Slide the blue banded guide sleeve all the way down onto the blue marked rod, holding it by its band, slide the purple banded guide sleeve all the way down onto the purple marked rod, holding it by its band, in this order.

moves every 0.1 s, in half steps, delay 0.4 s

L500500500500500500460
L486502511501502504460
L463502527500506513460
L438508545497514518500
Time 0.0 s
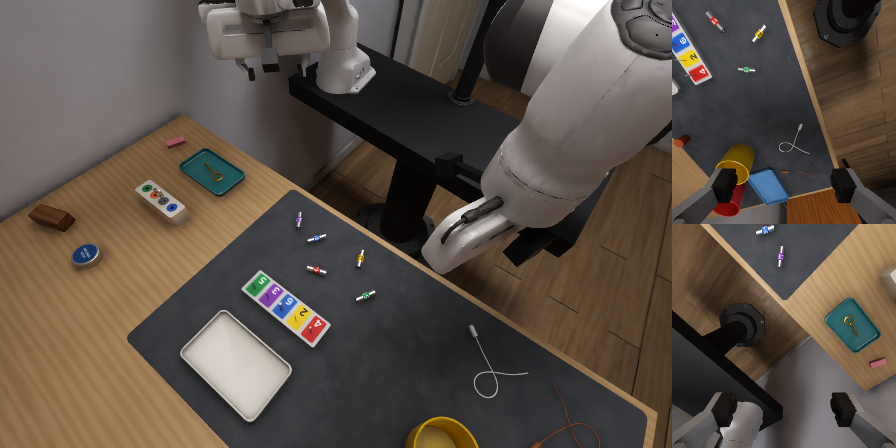C555 R482591395505600496401504487080e491506512 L557597307497600501586502551080e638503386

L423516557492522525469
L415528563487530526500
L416534562480534523500
L420540560475540520500
L427544556471544515500
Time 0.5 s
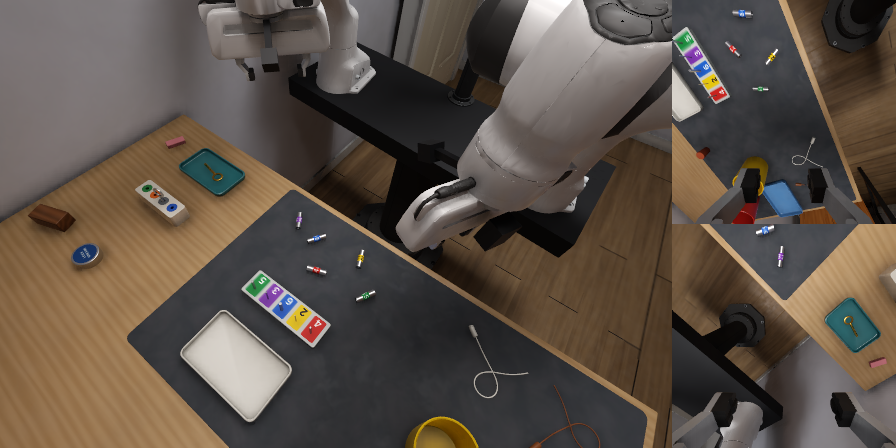C555 R482591395505600496401504487080e491506512 L544599316484599500590515541030e638503387

L434546548468548511500
L437548543464550506500
L443550541463552502500
L447552540463556499500
L452554533463560496500
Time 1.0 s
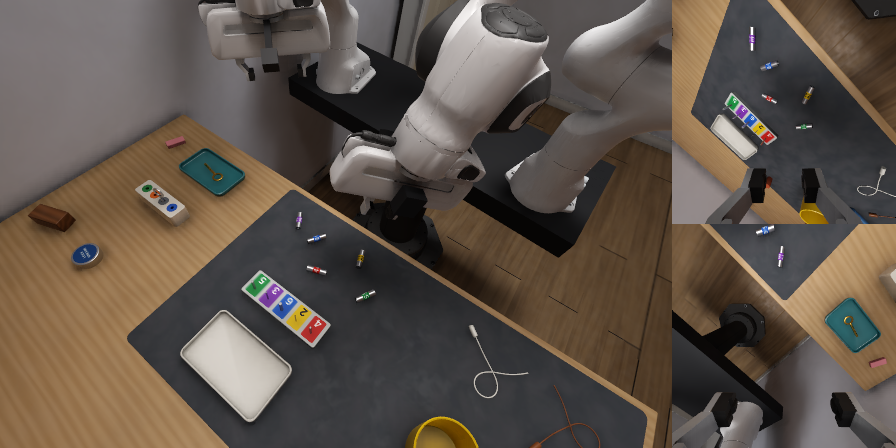C555 R482591396505600496401504487080e491506512 L524609332465593487594535498030e629505385

L457556529464560493500
L463558524465560492500
L468560518468560489500
L479554509474550490500
L488546504482534494500
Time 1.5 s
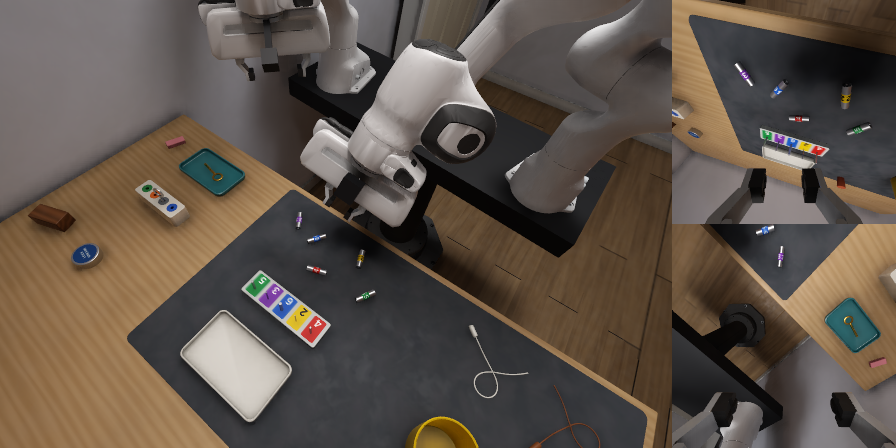C555 R482591396505600496401504487080e491506512 L510623341458588476577521440030e613512379

L493528501490518498500
hold
L499500498
hold
hold
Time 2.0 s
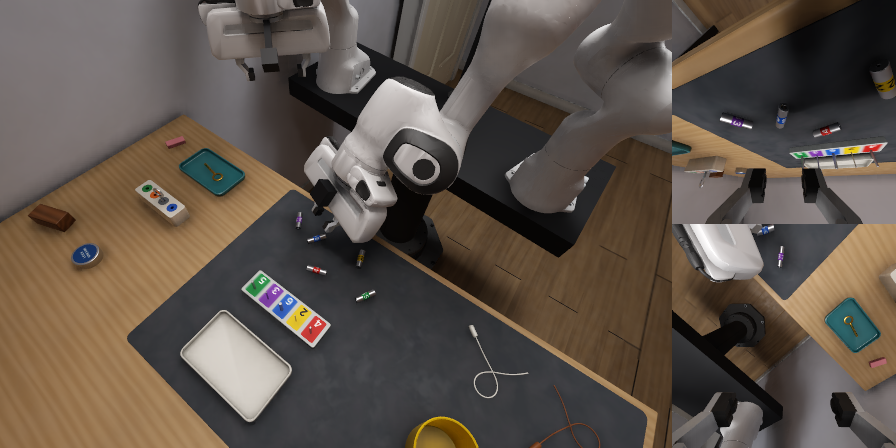C555 R482591396505600496401504487080e491506512 L504636344455586475549500413030e601519380

L496514498500504500500
L489532499500510500500
L485548497500514500500
L483554495500516500500
L488548494500512500500
L493536498
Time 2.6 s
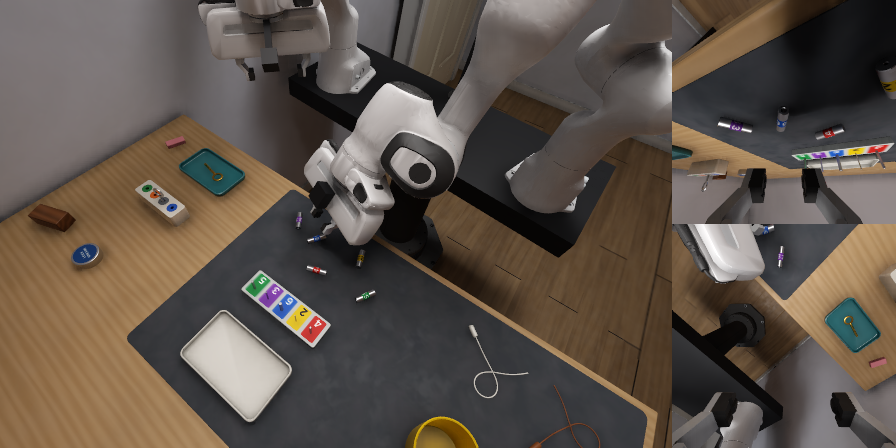C555 R482591396505600496401504487080e491506512 L503638344454586476546500411030e597523380

L497518500
hold
L500500497
L498498501500500500470
L498500501
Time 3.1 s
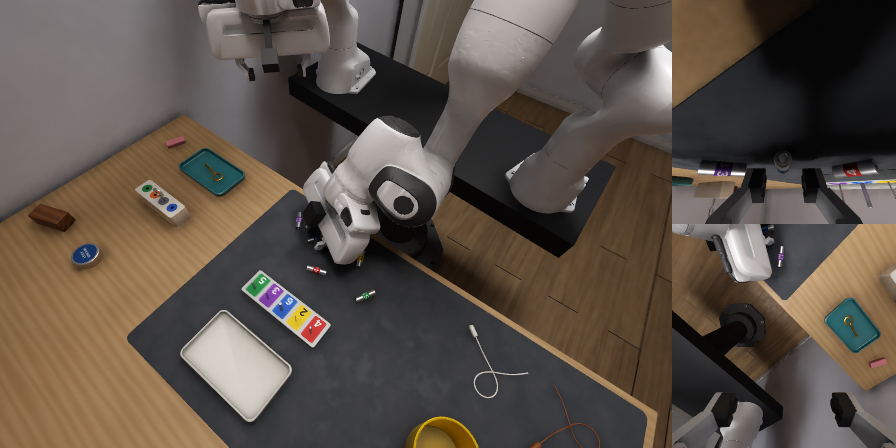C555 R482591396505600496401504487080e491506512 L500650344452586481537500407030e589531379

L500500500
hold
hold
hold
hold
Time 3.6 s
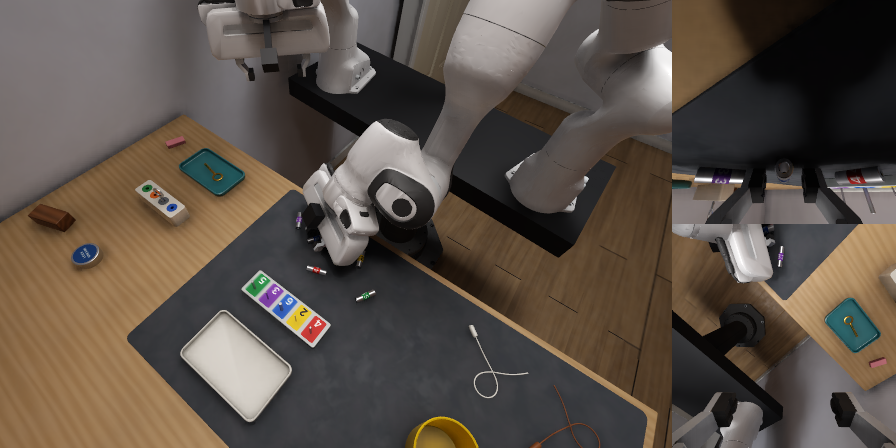C555 R482591396505600496401504487080e491506512 L500650343452586481537500407030e588531379

hold
L500474497496506498500
L499448493489514493500
L496432483476528483500
L496434475464542475500
L495442471459550471500
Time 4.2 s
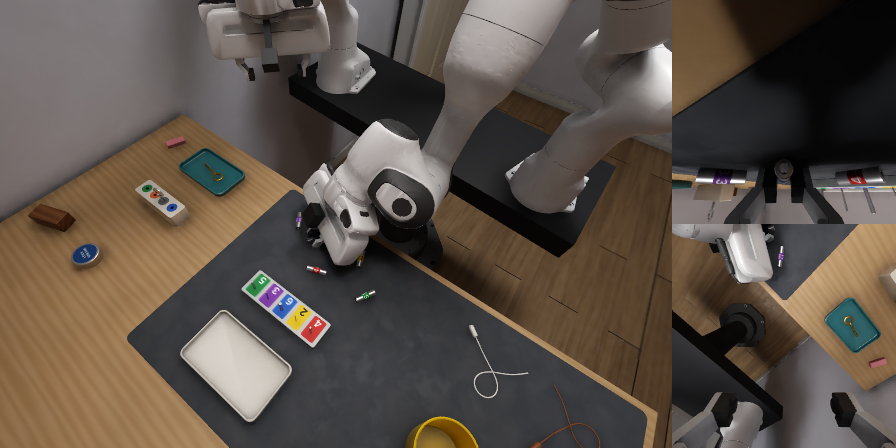C555 R482591396505600496401504487080e491506512 L500650343452586481537500407011e588531379

L493454469458550470500
L490464465456550471500
L490468465456550471500
L490476465456550471500
L490482465456550471500
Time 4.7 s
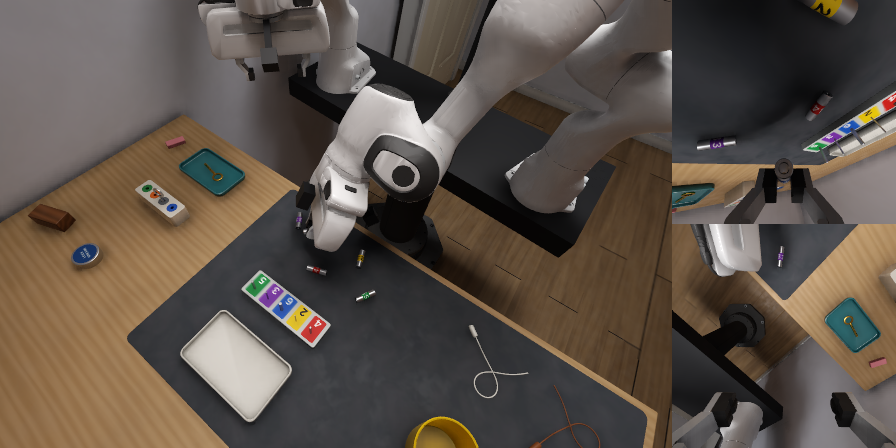C555 R482591396505600496401504487080e491506512 L499634337461587470498467406011e603521370

L488486463456550471500
L489488460457550473500
L489492460457550473500
L487494462456550471500
L488500463456550471500
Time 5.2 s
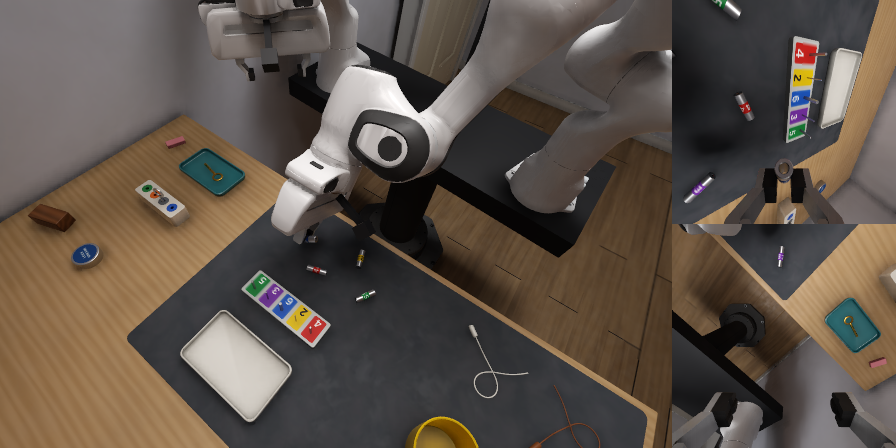C555 R482591396505600496401504487080e491506512 L496627327466581452445441441011e602521371

L488504463457550473500
L487508464457550473500
L487514464456550471500
L488518466456552471500
L488524466459550471500
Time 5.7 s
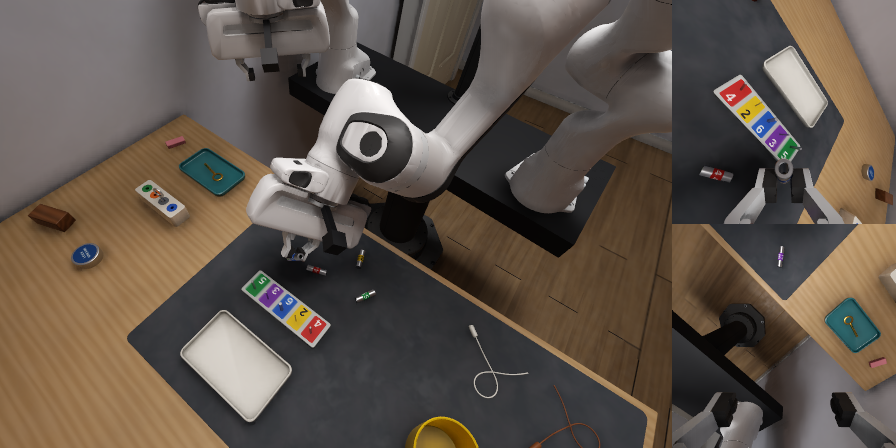C555 R482591396505600496401504487080e491506512 L493625318460569439415447496011e600524370

L489528473464542475500
L492532481469534481500
L494528489481520489500
L497524493495508497500
L499516496
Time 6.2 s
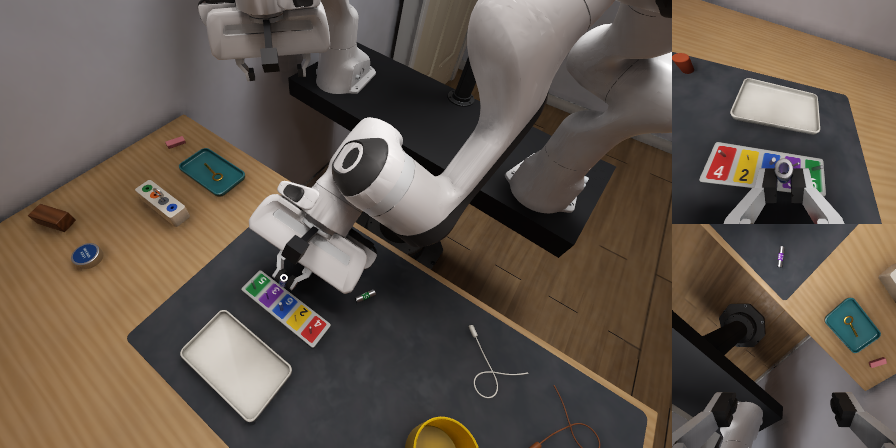C555 R482591396505600496401504487080e491506512 L489629308446555437418483555011e594530367

L500510497500500500500
hold
hold
hold
L499500498
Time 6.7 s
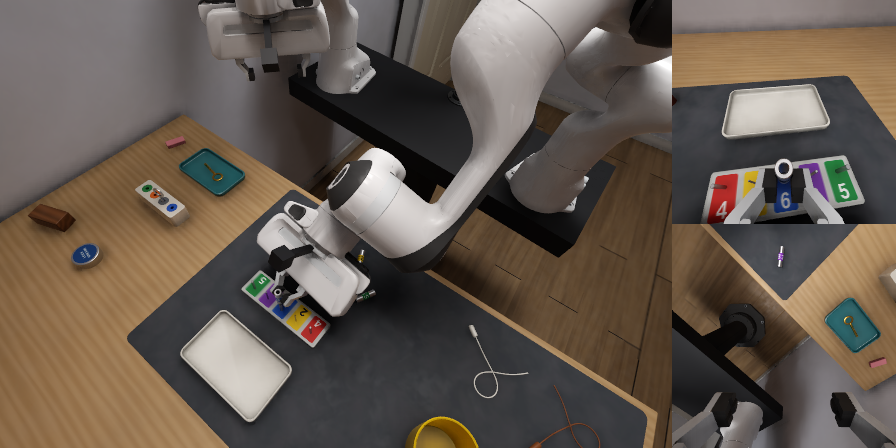C555 R482591395505600496401504487080e491506512 L488637304440552439428499570011e590536365

L499504498499500498500
L502508499
L500510500
L500512500
L500512500
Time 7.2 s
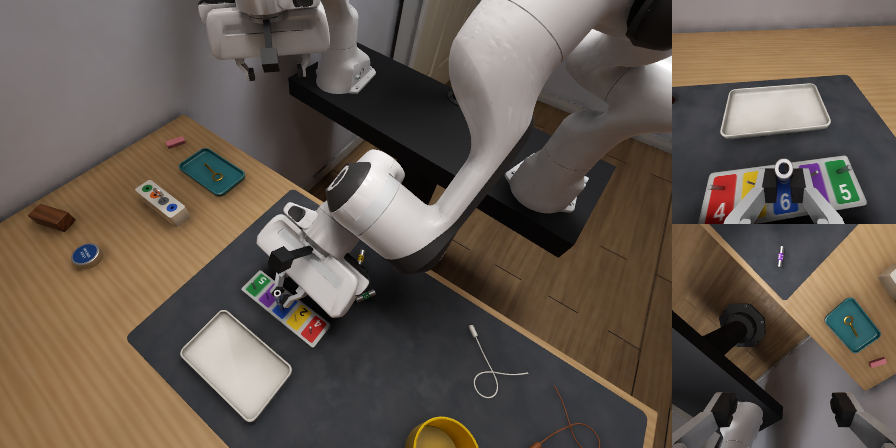C555 R482591396505600496401504487080e491506512 L488637304440552438428500569011e590536365

L500514500
L500512500
L500510500
L500512500
L500510500
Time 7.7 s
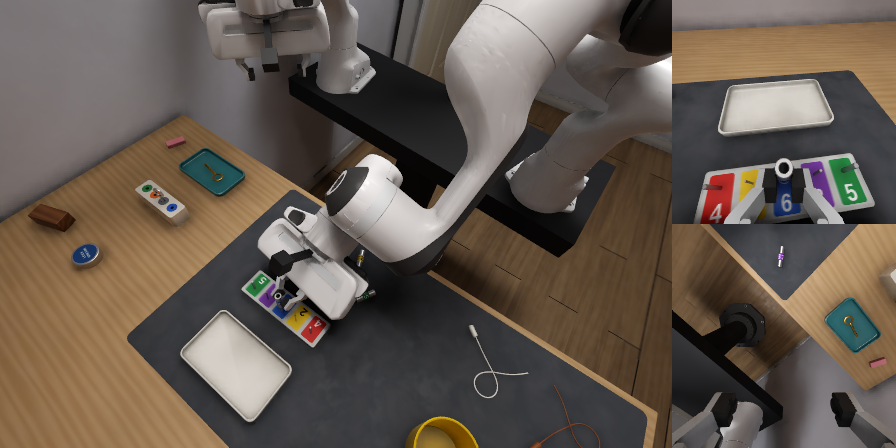C555 R482591395505600496401504487080e491506512 L488640304441552438428500570011e589538364

L500510500
L500510500
L500512500
L500512500
L500512500
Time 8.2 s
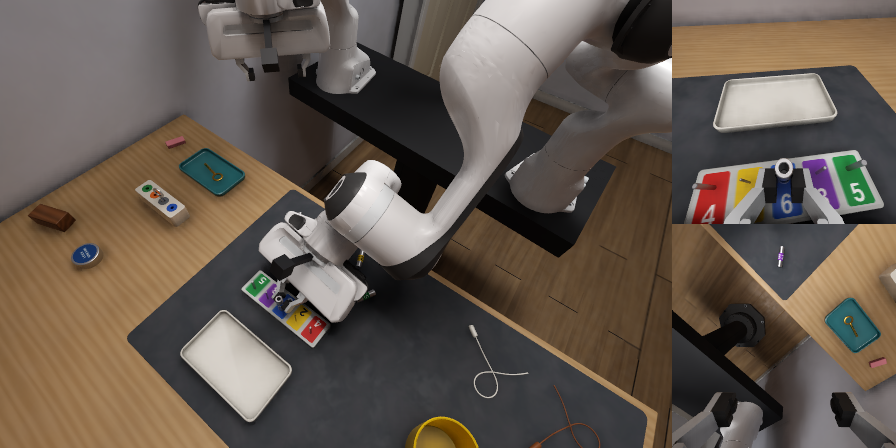C555 R482591396505600496401504487080e491506512 L488643305440552438428500570011e588539363

L500512500
hold
hold
L500500500500500500500
hold
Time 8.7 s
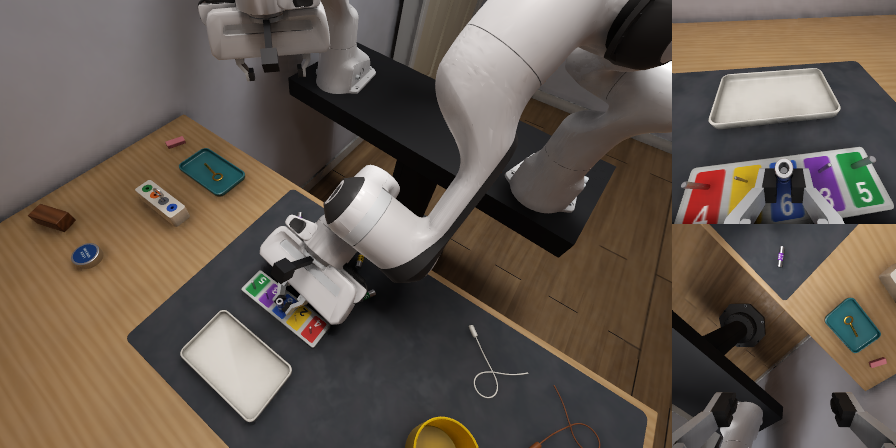C555 R482591396505600496401504487080e491506512 L488646305440551438428500569011e588541363

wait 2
R504512486501520494460 L500500500500500500510
R510526474503540487460 L500500500500500500508
R512536464502556483460
R513536462502568480460 L500500500
R513538462502574478475
R514536460501574479500
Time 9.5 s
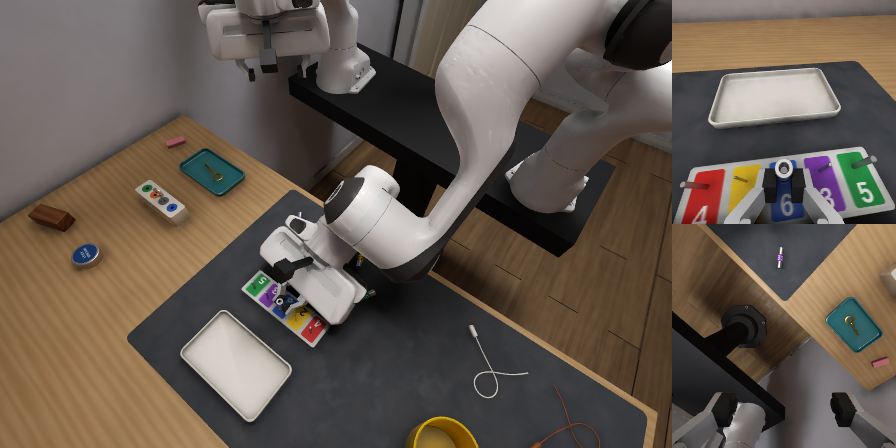C555 R483593394508600496400508497080e495505507 L488646305440551438428500569011e588540363

R510534464501574479500
R510534464502574478500
R511534466502574478500e552518453
R509534467501572479500e544518459 L501498502
R509532467501572479500e538518464 L513488513
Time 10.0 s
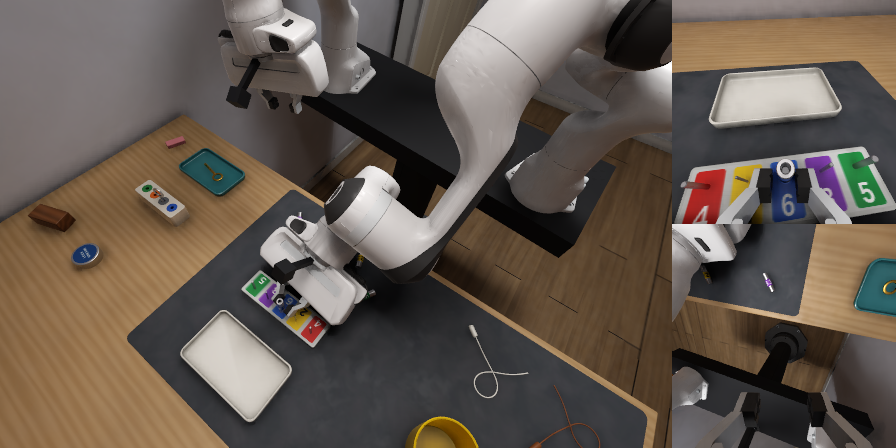C555 R487603383522597488423525559031e512506491 L488646305440551438428500569019e588541363

R508532468502574478500e532518467 L528472526502500499500
R509532470502574478500e532520469 L551448531506500495500
R509532470501574479500e531520472 L568428527508498491540
R507532471501574479500e531522472 L586422518511496488540
R507532471502572478500e533524471 L597428512516496487540
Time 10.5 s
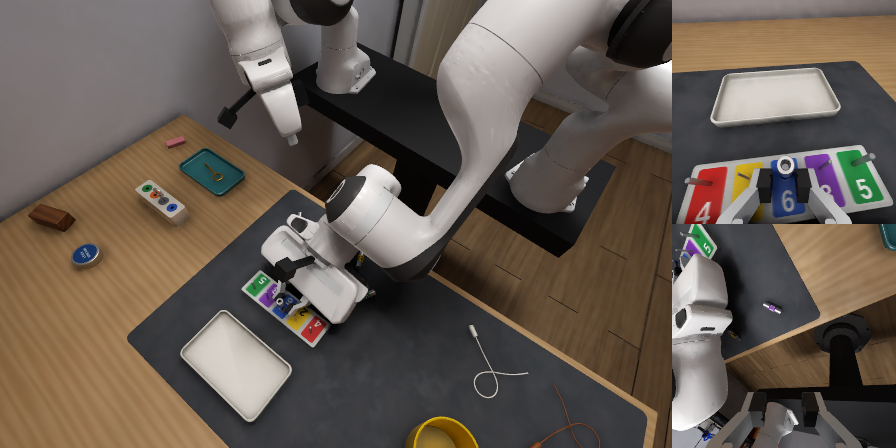C555 R490612374529592472487533594029e525511480 L490644306440551438428500570019e590536365

R506532472504572479500e533528471 L605436500514496489540
R507534474504574479500e536530471 L607440496511496488540
R506534475501574479500e536532471 L610444496510498490520
R506536475501572479500e536536471 L612448492509498492500
R505538478502570480500e536538471 L612454492508498494500
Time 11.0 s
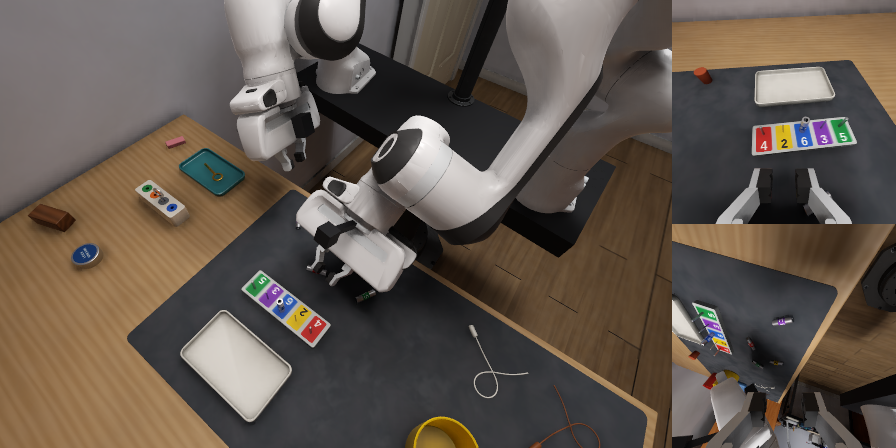C555 R492621365522587456558525578029e534518471 L512625312446562443427499568029e609516372

R504536479502568480500e534540472 L607458493506498495500
R502534486502554483500e528536477 L589468493
R501526492500534490500 L565478494502498496500
R499516496500516497500 L533492496
R500504497500504500500
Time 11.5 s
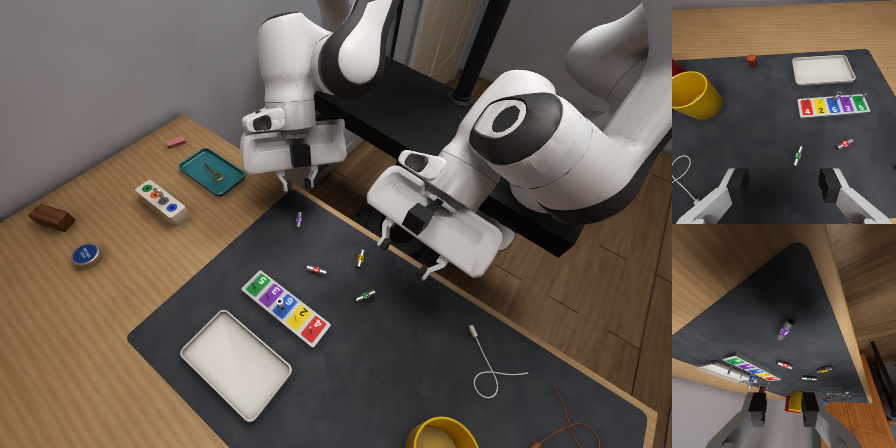C555 R493630359507585449596509527029e542525465 L539612311451569446426500567060e628507378

L500502497
hold
hold
R500500500
hold
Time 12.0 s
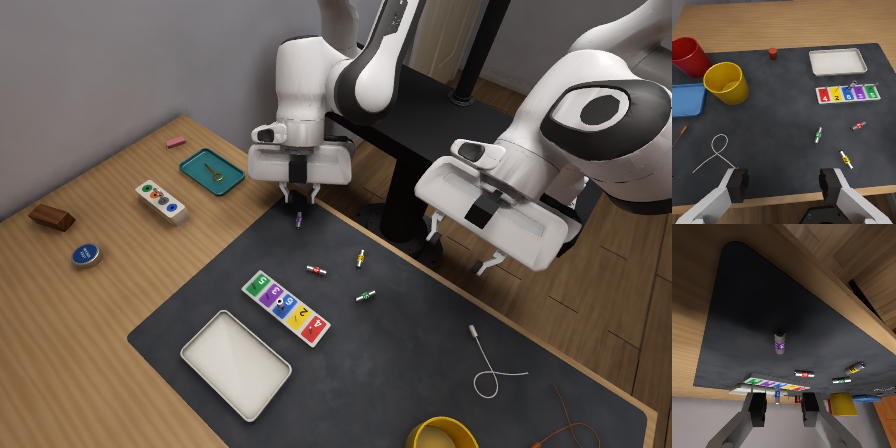C555 R493636357498586448600500497029e546532461 L553607310453571447425500566060e639504382

R499512498 L500500500
R495530491500502500500
R494548487
R496556485500502500500
R495552491500502500500
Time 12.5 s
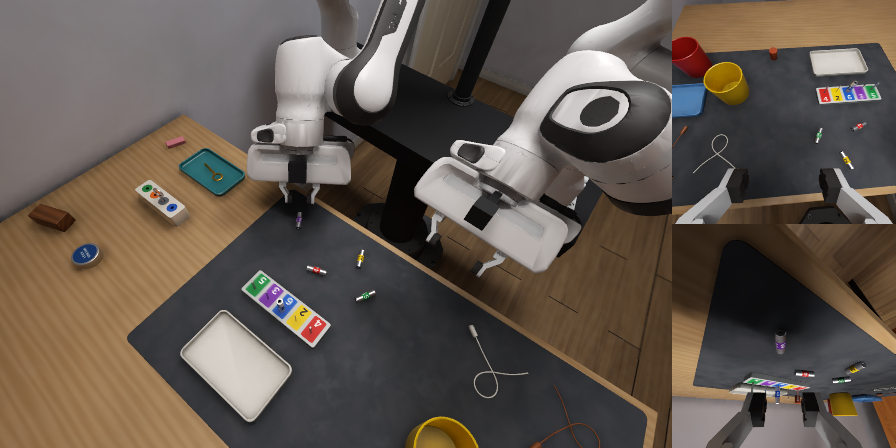C555 R493636357499586448600500497029e546532460 L553607310453571447425500566060e639504382

R498538494
R499522498
hold
hold
hold
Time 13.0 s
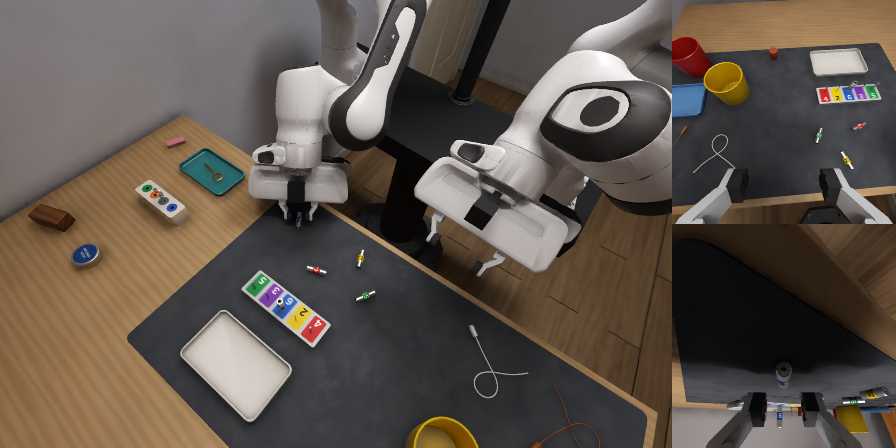C555 R492649354497586449600500495029e547542453 L553607310453571447425500566060e639504382

R502500499500500500470
R502500499
hold
hold
hold
hold
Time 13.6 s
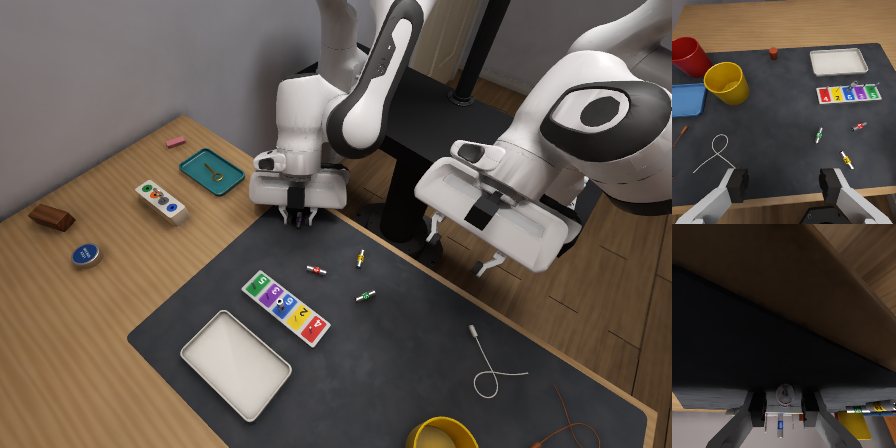C555 R492651354497586448600500495029e547542452 L553607310453571447425500566060e639504382

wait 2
R497474497501508492500e499486508
R498450494502520483500
R498440488505536471500
R500450484505550458500
R494456479505558452500e479480506
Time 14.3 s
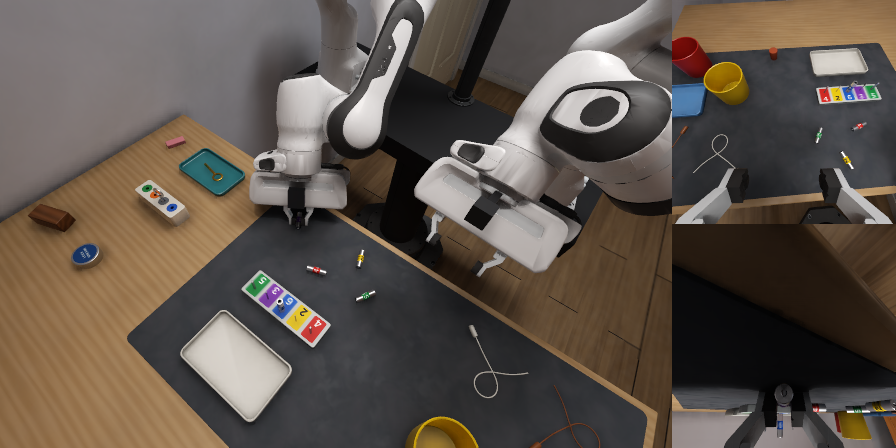C555 R492650354498586449600499495011e547541453 L553607310453571447425500566060e639504382

R494462477502560452500e484488503
R494466474501560453500e486492498
R493470472499562454500e487496497
R495474471501562456500e488500494
R495478468499562457500e489504493
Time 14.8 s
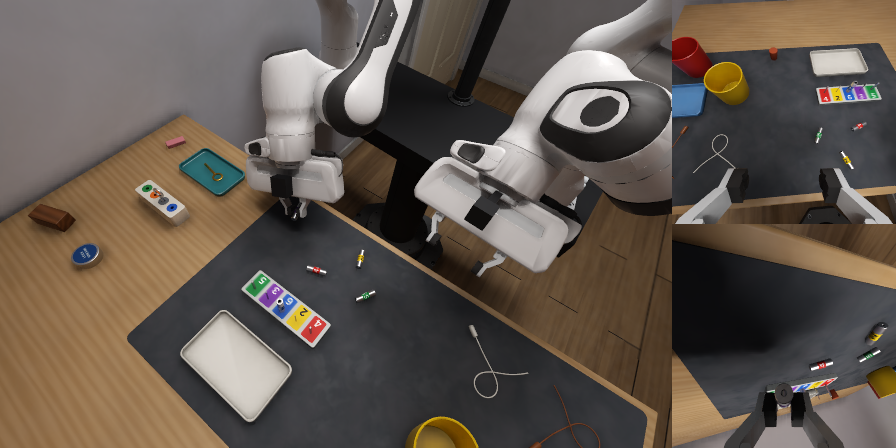C555 R491636349507587451582467453011e542534456 L553607310453571447425500566060e639504382

R492480468495564458500e492506491
R491482466493564459500e495510491
R491484463493564459500e498514488
R490488462493564459500e499518486
R490492462490564462500e500522484
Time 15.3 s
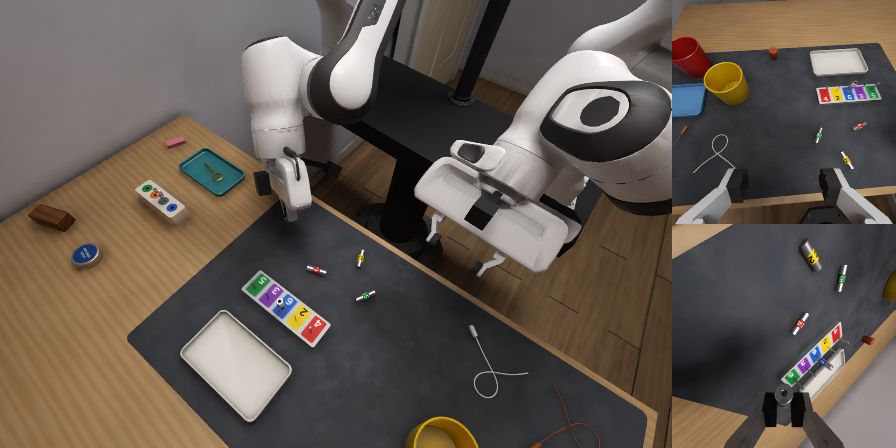C555 R489629341511582444521443420011e539535454 L553607310453571447425500566060e639504382

R491494461487564462500e502526483
R490496459484566461500
R487500459484564461500
R488504456481562461500
R486508454476560460500
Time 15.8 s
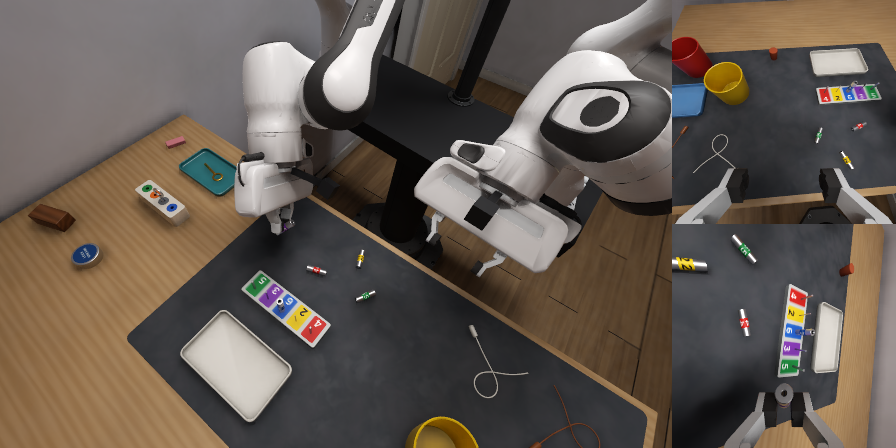C555 R487625331503574433449444435011e539540450 L553607310453571447425500566060e639504382

R488516453473558460500e492560468
R489522455472554459500e489568468
R490530459472546459500e489572470
R491534466473536463500
R496534475481520477500
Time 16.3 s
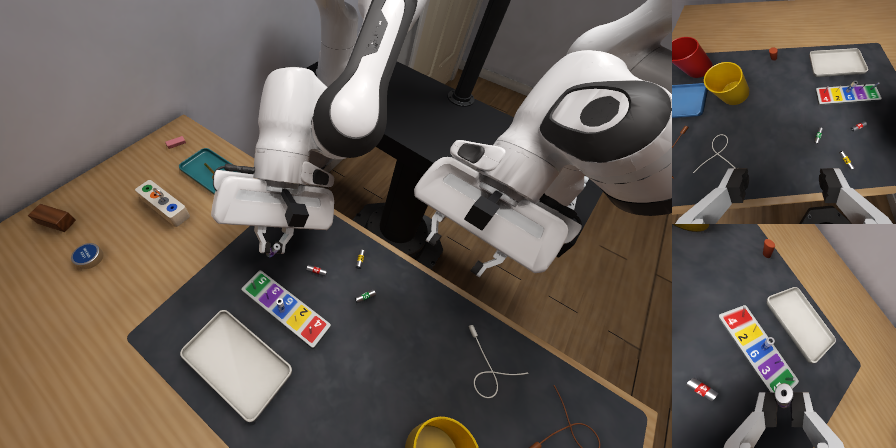C555 R484626320487564425408463484011e537549444 L553607310453571447425500566060e639504382

R499528486491508492500
R499518496
R499510498500500500500
hold
hold
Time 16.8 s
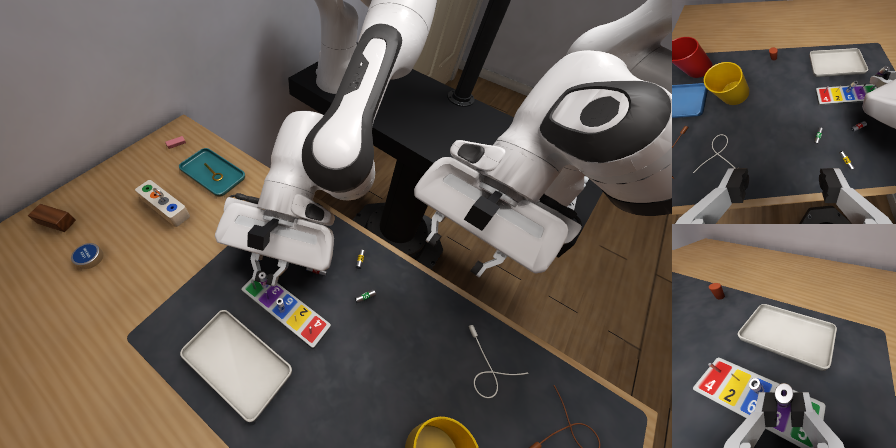C555 R481635310476552418404500527011e534569437 L553607310453571447425500566060e639504382

hold
hold
R501504502
R501508502
R500510500
R500510500
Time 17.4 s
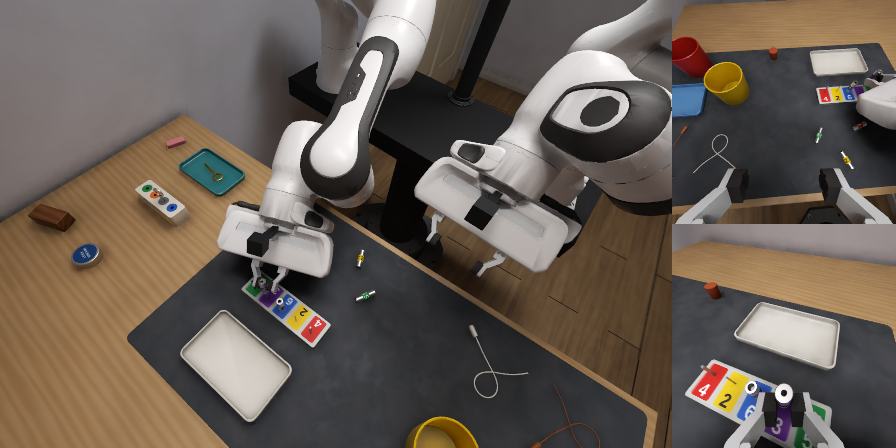C555 R481637310476552418404500528011e534570437 L553607310453571447425500566060e639504382

R498510501
R500510500
R500510500
R500510500
R500510500
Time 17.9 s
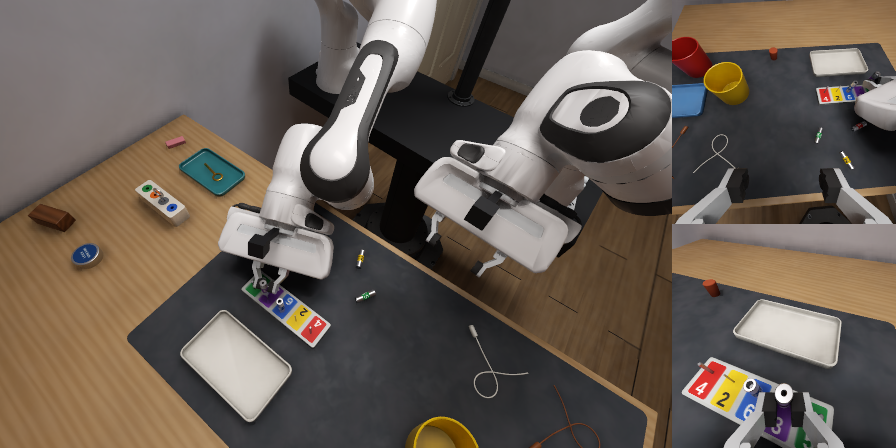C555 R481639310476552418404500528011e534572436 L553607310453571447425500566060e639504382

R500510500
R500510500
R500510500
R500510500
R500510500
